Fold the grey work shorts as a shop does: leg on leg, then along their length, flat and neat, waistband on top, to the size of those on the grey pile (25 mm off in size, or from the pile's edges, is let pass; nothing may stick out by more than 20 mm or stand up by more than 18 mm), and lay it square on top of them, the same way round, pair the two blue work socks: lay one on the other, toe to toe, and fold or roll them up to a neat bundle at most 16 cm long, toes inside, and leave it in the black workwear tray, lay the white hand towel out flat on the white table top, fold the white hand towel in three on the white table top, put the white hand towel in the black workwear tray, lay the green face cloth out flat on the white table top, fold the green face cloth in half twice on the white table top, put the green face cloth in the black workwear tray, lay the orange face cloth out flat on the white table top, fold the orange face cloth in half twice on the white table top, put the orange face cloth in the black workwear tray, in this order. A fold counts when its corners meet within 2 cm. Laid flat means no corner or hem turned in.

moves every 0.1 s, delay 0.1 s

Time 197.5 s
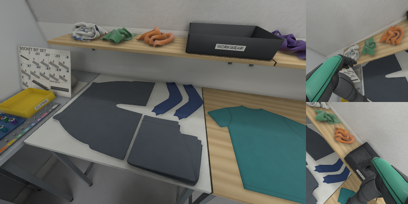C541 R550498350500600501490499599096t515488623i521606624m504606625r487607622l472604602e602501279 L441470357501600501510501401096t515512623i521394624m504394625r487393622l472396602e435481274 E494537

hold
E509505
E533519
R500500500 E567539
E600558
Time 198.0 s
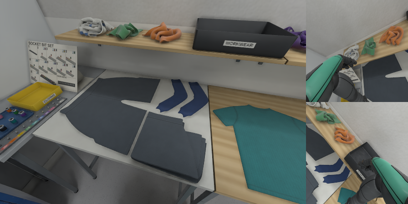C543 R559497346500600501497499600096t515488623i521606624m504606625r487607622l472604602e605501272 L451469362501600501503501400096t515512623i521394624m504394625r487393622l472396602e438480279 E498539

E623571
E631576
E624571
E601558
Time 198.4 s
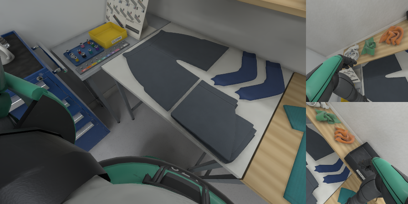C560 R607493305500600501547499588096t515488623i521606624m504606625r487607622l472604602e611496217 L521465372501600500453501412096t515512623i521394624m504394625r487393622l472396602e469475306 E528556

E567539
hold
hold
hold
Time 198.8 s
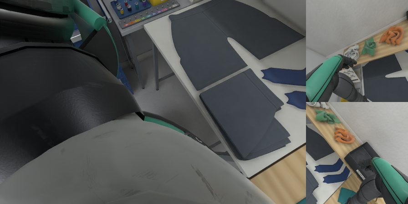C568 R623491273501600501570499571096t515488623i521606624m504606625r487607622l472604602e601495188 L559463362501600500429501429096t515512623i521394624m504394625r487393622l472396602e490474314 E545566

hold
hold
hold
R498505501t500501500i500499500m500499500r500499500l500499500 L496508500t500499500i500501500m500501500r500501500l500501500
R496511502t500503501r500497500l500498501 L493517500t500497501r500503500l500502501
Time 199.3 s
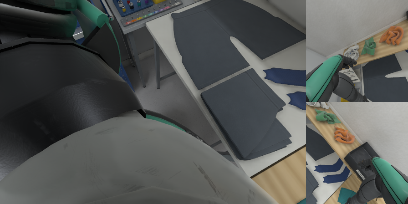C569 R623491272501600501571499570096t515488623i521606624m504606625r487607622l472604602e600495187 L560463362501600500429501430096t515512623i521394624m504394625r487393622l472396602e491474314 E545566

R495513503500501500500t500512503i500494502m500496500 L490521500500501500500t500488503i500506502m500504500r500503500
R495513503t500504501i500497501m500499500r500499500l500501500 L490521499t500496501i500503501m500501500r500501500l500499500
R494518503500501500500t500502500i500496501m500495500r500496500l500498501 L489527499t500498500i500504501m500505500r500504500l500502501
R493524504t500501500m500499500r500494500l500495503 L486537498499501500500t500499500i500503500m500501500r500506500l500505503e460513523
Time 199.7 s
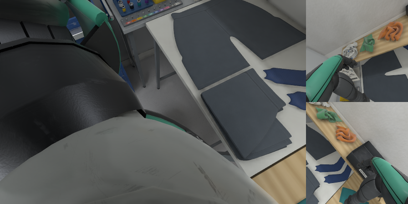C569 R621497273501600501572499570092t515496625i521600626m504604625r488604622l472603603e601497186 L556473361500600501428501430091t515504625i521400626m504396625r488396622l472397603e475475325 E545566

R491528505500501500500t500498500i500504499r500498500l500498501 L483544498499502500500t500502500i500496499r500503500l500503501e458517522
R490528505500502500500t500504500i500502499m500496500r500497500l500499500 L482545499t500496500i500498498m500504500r500503500e462519519
R491528505500502501500i500496499m500495500r500495500l501496502 L482545499500502500500i500504498m500505500r500505500l501504502e466521516
R491528505i500492499m500494500l500495502 L483544498i500508499m500506500l500504502e469521513
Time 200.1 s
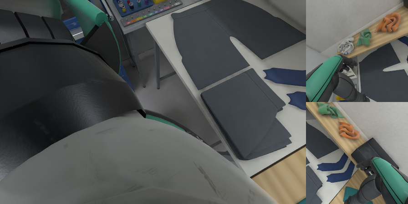C569 R617509276501600501573499568088t515496625i521599626m504600625r488599622l472598606e602501183 L549492361501600500427501432088t515504625i521402626m504400625r488401622l472403606e458482335 E545566

R492529505500501500500t500503499i500492499m500495500r500495500l500495502 L483545498499502501500t500497500i500503500m500505500r500505500l500505502e471522511
R492528505500502500500t500504500i500498500m500494500r500495500 L483544498t500496500i500505500m500506500r500505500l500504502e473522509
R491528505t500504500i500495500m500495500r500495500l500496502 L483544498t500491500i500505500m500505500r500505500l500504501e474522507
R491529505499501500500t500506500m500494500r500495500l500495501 L483544499500502500500t500496500m500506500r500505500l500505501e475524506
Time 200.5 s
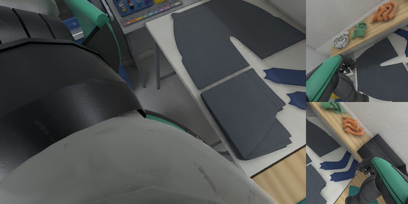C569 R614522278500600501575499566076t515501624i521591626m504593625r488592622l472592608e603505182 L542511360500600500426500433075t515499625i521410625m504407625r488408622l472408608e445492340 E545566

R491528505500501500500t500504500i500497500m500495500r500495500l500493501 L483544499t500493500i500505500m500505500r500505500l500505501e476523504
R491529505500502501500t500505500i500496500m500494500r500495500l500494500 L483544498t500496500i500505500m500506500r500505500l499502500
R491528505t500504500i500496500m500495500r500495500l500495500 L483544498499501500500t500491500i500505500m500505500r500505500l499499499
R491528505500501500500t500504500m500495500r500495500 L483544498499502501500t500497500i500505500m500505500r500505500l499497498
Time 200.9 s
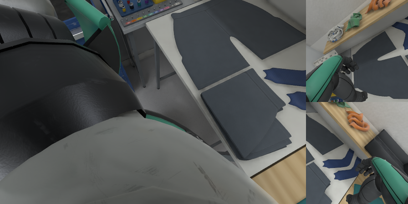C569 R610535280500600500576500565064t515507624i521585626m504586625r488586622l473584609e605508182 L535531360501600500424501435061t515491625i521416625m504414625r488414622l473417611e434502342 E545566

R494520504500501500500t500504500i500496500m500495500r500495500 L488530499t500498500i500504500m500505500r500505500l499496498
R497508502t500504500i500496500m500495500 L495512500500501500500i500501500m500501500l499497498
Rt500504500 Lt500490499i500505500m500502500l499500498
Rt500505500i500497500 Lt500498500i500501500m500502500l499495498
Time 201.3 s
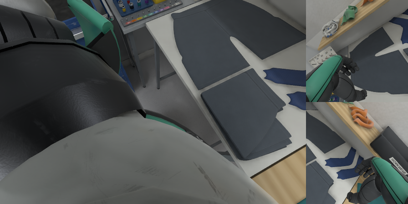C569 R608541282500600500577500564054t515511624i521580626m504580625r488580622l473582609e605510183 L530541360500600500423500436054t515488625i521420625m504418625r488420622l473418611e428510342 E545566

Rt499500500i500499500 Lt500495500i500504500m500503500l500501498
Rt500501500i500501500 Lt500503500i500498500l500500499
Ri500501500 Ll500503500 E496497
E477486
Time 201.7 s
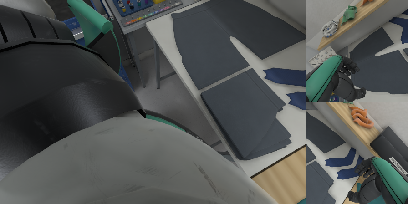C569 R608541282500600500577500564051t515514624i521579626m504579625r488580622l473582609e605510183 L530541360500600500423500436048t515484625i521422625m504421625r488420622l473418609e428510342 E545566

E446468
E412449
E386435
E376429
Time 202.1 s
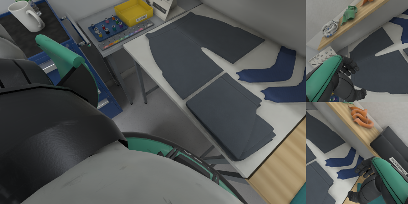C561 R594543305500600500559500581051t515514624i521579626m504579625r488580622l473582609e616511209 L500543362500600500441500419050t515486624i521421625m504421625r488420622l472418609e404512319 E531558

E383433
E407446
E443467
hold
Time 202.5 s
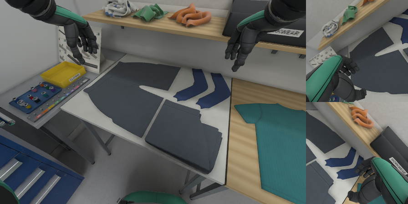C546 R551547338500600500515500599051t515514624i521579626m504579625r488580622l473582609e615515263 L441547345500600500485500401050t515486624i521421625m504421625r488420622l472418609e377515263 E503542

hold
hold
hold
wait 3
B502505498
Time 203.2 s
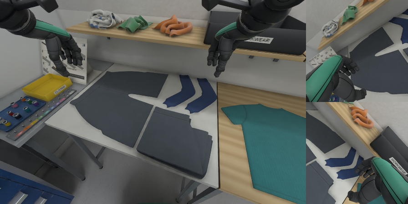C544 R545547341500600500509500600051t515514624i521579626m504579625r488580622l473582609e613516269 L435547341500600500491500400050t515486624i521421625m504421625r488420622l472418609e375516256 E500540

B506514494
L498501501 B511524489
B516533485
B519541481
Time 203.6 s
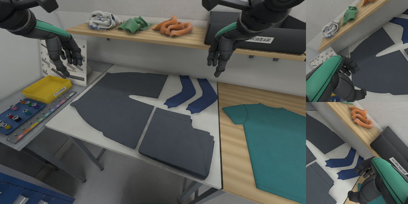C544 R545547341499600500509500600051t515514624i521579626m504579625r488580622l473582609e612516270 L435547341500600500491500400050t515486624i521421625m504421625r488420622l472418609e374516256 E500540

R497500502 B522548478
B525553476
B527557474
B528560473
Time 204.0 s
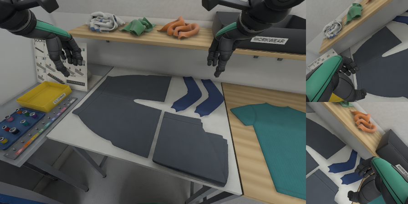C544 R545547341500600500509500600051t515514624i521579626m504579625r488580622l473582609e613516270 L435547341500600500491500400050t515486624i521421625m504421625r488420622l472418609e375516256 E500540

B529561473
B529559473
B527556474
B524552476
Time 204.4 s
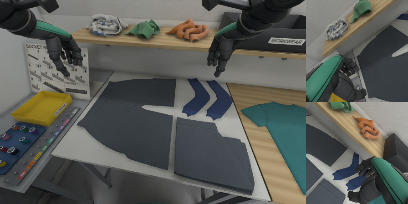C544 R545547341500600500509500600051t515514624i521579626m504579625r488580622l473582609e614516269 L435547341500600500491500400050t515486624i521421625m504421625r488420622l472418609e376516256 E500540

B521546479
B518538483
B514530487
B509521491
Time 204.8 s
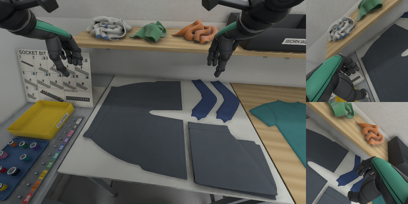C544 R545547341500600500509500600051t515514624i521579626m504579625r488580622l473582609e614516269 L435547341500600500491500400050t515486624i521421625m504421625r488420622l472418609e376516255 E500540

B505511495
hold
hold
hold
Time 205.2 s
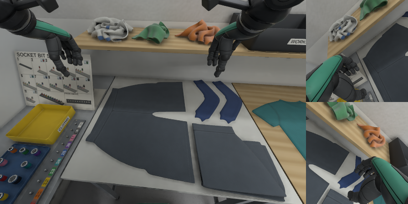C544 R545547341500600500509500600051t515514624i521579626m504579625r488580622l473582609e614516269 L435547341500600500491500400050t515486624i521421625m504421625r488420622l472418609e376516255 E500540

hold
hold
hold
hold
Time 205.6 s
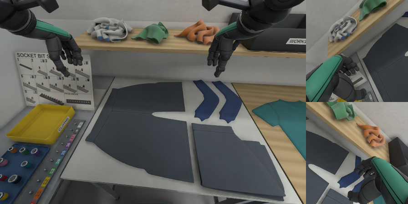C544 R545547341500600500509500600051t515514624i521579626m504579625r488580622l473582609e613516269 L435547341500600500491500400050t515486624i521421625m504421625r488420622l472418609e375516256 E500540

hold
hold
R500504500e500509503 L500504500e499509503
R499509501e501521507 L499510501e499520506
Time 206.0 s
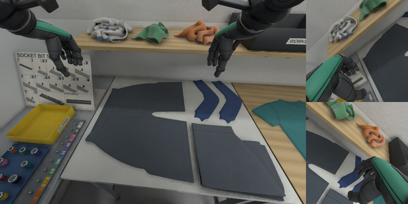C544 R545547341500600500509500600051t515514624i521579626m504579625r488580622l473582609e613516269 L435547341500600500491500400050t515486624i521421625m504421625r488420622l472418609e375516256 E500540

R499516501e501529509 L499516501e499527507
R500520501499500500500e501533509 L500520501e498531507
R501523501e501533508 L501523501499500500500e498531507
R501523501e501532507 L501523500e499530506
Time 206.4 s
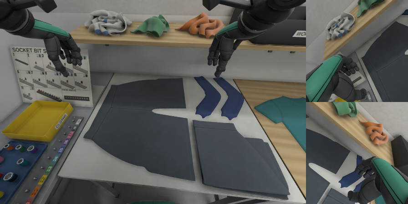C545 R545548339500600499509501600051t515514624i521579626m504579625r488580622l473582609e614522270 L435548339500600500491500400050t515486624i521421625m504421625r488420622l472418609e374521256 E500540

R500523500e501532508 L500522500e499531506
R500522500e500533509 L499522501e498532506
R500523500e500533509 L500523501e498532506
R500523500e500532509 L500522500e499531506
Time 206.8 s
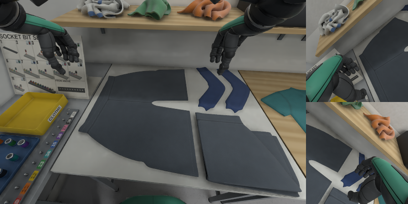C548 R545548335500600499509501600051t515514624i521579626m504579625r488580622l473582609e614525269 L435548335500600499491499400050t515486624i521421625m504421625r488420622l472418609e374524254 E500540

R500522500e500531509 L500521500e499530506
R500522500e500532510 L500523500e499531506
R500522500e500532510 L500523500e499531507
R500522500e499532510 L500521500e499530507
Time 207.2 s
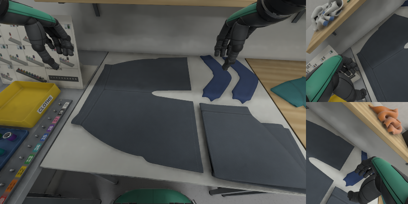C551 R545546330500600499509501600051t515514624i521579626m504579625r488580622l473582609e614527267 L435546330500600499491499400050t515486624i521421625m504421625r488420622l472418609e373525252 E500540

R500520500499500500500e499530510 L500520500e499529507
R499518500e499527510 L500519500e499526506
R500518500e499527510 L500518500e499525506
R500520500e500530510 L500520499e499528507
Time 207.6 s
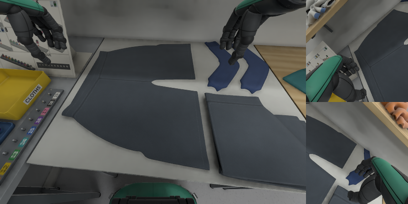C554 R545544324499600499509502600051t515514624i521579626m504579625r488580622l473582609e614529266 L435544325500600499491499400050t515486624i521421625m504421625r488420622l472418609e372526249 E500540

R500520500e499532512 L500520499e499530508
R500520499e498534513 L500520500e499531508
R500519499501500500500e498533513 L500518499e499530508
R500515499e497531515 L500515498500500500500e500529510
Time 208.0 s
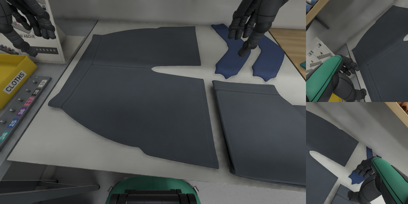C558 R545540318499600498509502600051t515514624i521579626m504579625r488580622l473582609e614530265 L435540318500600499491499400050t515486624i521421625m504421625r488420622l472418609e372526246 E500540

R500509498e495527517 L500509498e501526512
Re495518512 L500503499501500500500e501517509
R500499499 L500499499
R500499498500500499500
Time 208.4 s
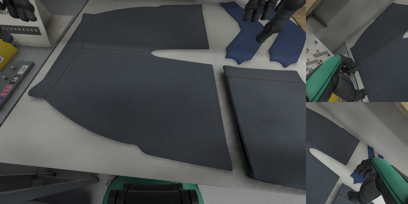C561 R545532312499600500509501600050t515514624i521579626m504579625r488580622l473582609e612530265 L435532312500600500491500400050t515486624i521421625m504421625r488420622l472418609e372526244 E500540

R500502498
R500502500500500500500 L500502501
hold
E500491
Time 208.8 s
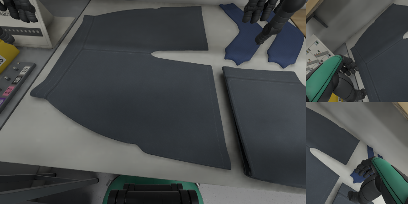C561 R545533312500600500509500600050t515514624i521579626m504579625r488580622l473582609e612530266 L435533313500600500491500400050t515486624i521421625m504421625r488420622l472418609e372526245 E500540

E500468
E500439
E500420
E500420
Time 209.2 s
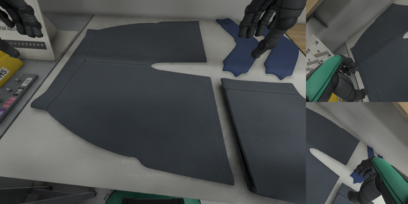C554 R545534311500600500509500600050t515514624i521579626m504579625r488580622l473582609e612532264 L435534311500600500491500400050t515486624i521421625m504421625r488420622l472418609e372528243 E500534

E500443
hold
hold
hold
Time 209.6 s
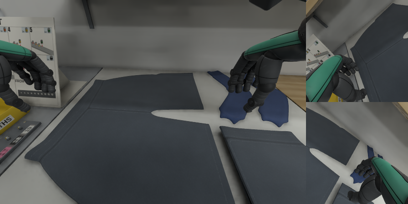C538 R545539307500600500509500600050t515514624i521579626m504579625r488580622l473582609e612536261 L435539307500600500491500400050t515486624i521421625m504421625r488420622l472418609e372532239 E500518

hold
hold
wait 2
B504500500
B512500500
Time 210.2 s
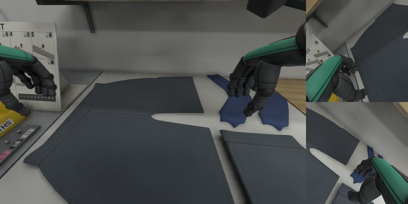C538 R545539307500600500509500600050t515514624i521579626m504579625r488580622l473582609e612536261 L435539307500600500491500400050t515486624i521421625m504421625r488420622l472418609e372532239 E500517

B518500501
B518500501
B511500501
hold
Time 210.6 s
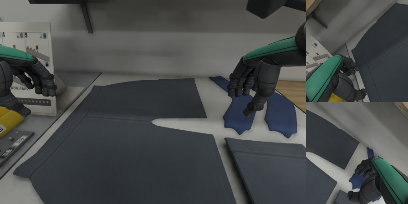C538 R545539307500600499509501600050t515514624i521579626m504579625r488580622l473582609e612536259 L435540307500600500491500400050t515486624i521421625m504421625r488420622l472418609e372532237 E500517

hold
hold
hold
hold
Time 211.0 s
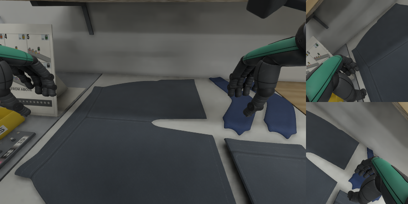C538 R545539307500600500509500600050t515514624i521579626m504579625r488580622l473582609e612536261 L435539307500600500491500400050t515486624i521421625m504421625r488420622l472418609e372532239 E500517

R500500500
hold
hold
hold
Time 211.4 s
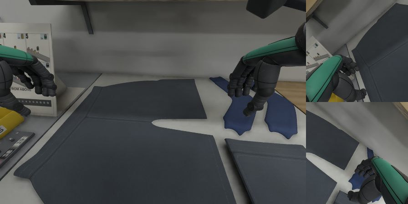C538 R545539307500600500509500600050t515514624i521579626m504579625r488580622l473582609e612536261 L435539307500600500491500400050t515486624i521421625m504421625r488420622l472418609e372532239 E500517

hold
R499505510501500500500t500501500i500499500r500499500l500499500e502496497 L501505508501499500500t500499500i500501500r500501500
R499511521502500500500l500498500e501497498 L502510517502497500500i501500500l500501500
R499514525502500500500t500505500i500497500m500499500r500499500e499502501 L503513521502497500500t500495500i500502500m500501500
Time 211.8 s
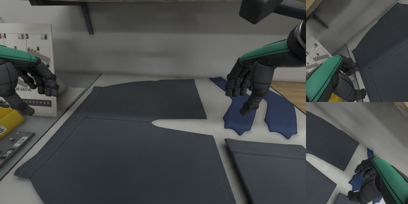C538 R545541311500600501509499600050t515514624i521579626m504579625r488580622l472582609e612536261 L435541310500600501492501400050t515486624i521421625m504421625r488420622l472418609e372533240 E500517

R498514526502500500500t500502500i500498500m500498500r500498500 L503513521502497500500t500498500i500502500m500502500r500502500
R498513525502500500500t500504500i500498500l500499500 L502512520502497500500t500496500l500501500
R498513524503500500500t500499500m500498500l500499500 L502512520502497500500t499500500l500502500
R498514524t500499500l500499500 L503512520502497500500i500501500
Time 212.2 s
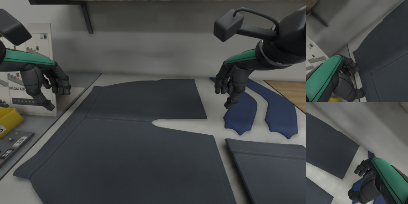C538 R544547322500600503509497600045t515518624i521577626m504577625r488578622l472580609e611538262 L436546319500600503497503400044t515482625i521423625m504423625r488422622l472420609e374535245 E500517

R498513525502500500500t500499500i500499500r500499500l500499500 L503512520502497500500t500500499r500501500
R498514525502500500500t500501500l500499500 L502512520503497500500t501500500i500501500m500501500
R498513524503500500500t500501500r500498500l500498500 L502512520503497500500m499500500r500502500l500501500
R499513524503500499500t500505500i500497500m500499500l500499500 L503512520502497500500t500496500i500502500m500501500
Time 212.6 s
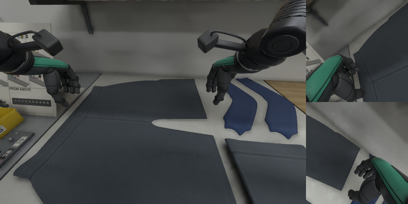C538 R543553333500600506509494599044t515517624i521576626m504576625r488577622l472579609e609541265 L437552328500600506502506400044t515482624i521423625m504423625r488423622l472421609e376538250 E500517

R499513525t500501500i500499500m499500500l500499500 L503512520502497500500t500499500m500502500l500501500
R499511527501500500500t500505500i500497500m500498500e492502508 L501510521501497500500t500496500i500502500l500501500
R498507529t500499500i501500500r500499500l500499500 L500508523500498500500t500501500r500501500l500501500
R499505530500500500500 L500507523499498500500
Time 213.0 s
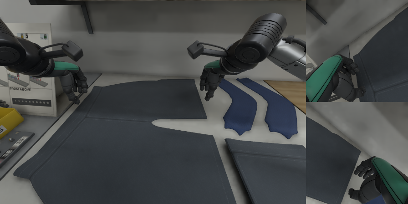C538 R543558345501600507509493599039t515521625i521574626m504575625r488576622l472578609e605543268 L438557338500600508506508400039t515479624i521425625m504425625r488424622l472422609e379541255 E500517

R499506531499500501500t500499500m500499500l500499500 L500507523499498500500t499500500l500501500
R499506531499500501500 L500506523499498500500t499500500m500501500
R499506530t500501500i499499500r500499500l500499500 L500506523499498500500m499500500r500501500l500501500e510500514
R499506530500500500500m500499500 L500506523500498500500t501496500i500503500m500501500
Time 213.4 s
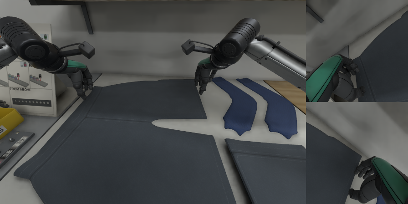C538 R542561358500600505508495600040t515520625i522574626m504574625r488575622l472577609e599544274 L438560348500600505509505401039t515480624i521426625m504426625r488425622l472423609e384543262 E500517

R499506531499500500500t500501500r500499500l500499500e483496513 L500506523500498500500t501500500i500501500r500501500l500501500
R499505531 L500506523499498500500t501496500i500502500m500502500
R499505530500500500500t500501500i500499500r500499500l500499500 L500506523499498500500t500501500m501500500r500501500l500501500
R499505530500500500500m500499500 L500507522499498500500m500501500
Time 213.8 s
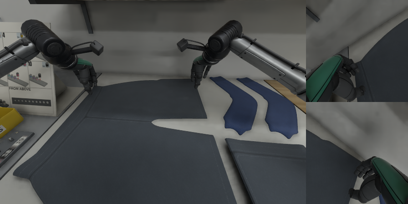C538 R542564371501600503508497600038t515520625i521573626m504573625r488574622l472576609e591542280 L438562358500600503512503401035t515478624i521428625m504427625r488426622l472424609e389543268 E500517

R499505531499500500500m499500500r500499500l500499500 L500507522499498500500t499500500r500501500l500501500
R499505531t500501500m500499500 L500507523499498500500m500501500
R499505531500501501500i500499500r500499500l500499500 L500506523500498500500t499500500r500501500l500502500
R499505531500501501500t500505499i500497499 L500506523500498500500t500499500m500501500
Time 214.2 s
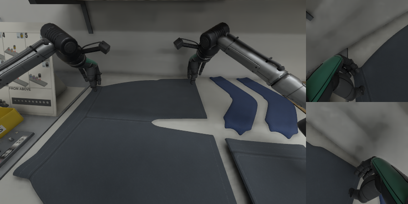C538 R542566385500600501508499600036t515521625i521572626m504573625r488573622l472575609e580541286 L438566368500600501515501401035t515478624i521428625m504428625r488427622l472425609e396543274 E500517

R499504529500500500500t500501500i500499500m500499500 L500505521499498500500
R499502517 L500503513
R499499506
hold
